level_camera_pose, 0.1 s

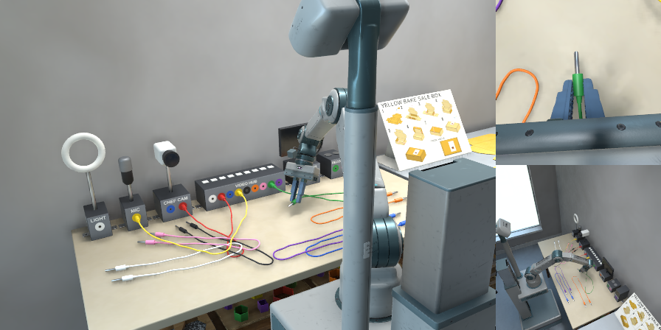R 125 651 1377, -28 87 -41, -82 0 57, 13. Base. Camera 703, -2 35 94, 100 6 0
R531663594472587459418500557013 B500500500

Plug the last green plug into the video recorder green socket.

R537655597464586465432500573000
